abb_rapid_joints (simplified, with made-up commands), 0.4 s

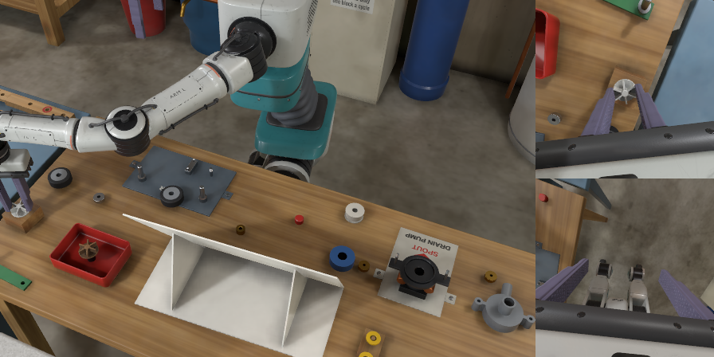R joints 113 13 -86 96 -67 96 -94, 373 6 1093, 0 0 -100, 0 -100 0, 128. L joints 76 56 -66 49 75 -94 -84, 530 551 908, 0 0 -100, 97 25 0, 38. Torso joints 364. Base. Camera -235 1302 2002, 14 -65 -74, -98 -22 1
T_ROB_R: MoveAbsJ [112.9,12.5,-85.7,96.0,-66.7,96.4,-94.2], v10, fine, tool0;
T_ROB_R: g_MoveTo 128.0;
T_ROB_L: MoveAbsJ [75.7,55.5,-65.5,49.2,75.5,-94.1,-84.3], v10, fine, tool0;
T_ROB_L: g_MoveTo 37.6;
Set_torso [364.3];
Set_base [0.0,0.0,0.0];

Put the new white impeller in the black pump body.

T_ROB_L: MoveAbsJ [79.8,55.5,-64.8,49.4,74.4,-98.7,-84.3], v100, fine, tool0;
T_ROB_L: g_MoveTo 27.9;
Set_base [-0.2,-0.1,0.0];
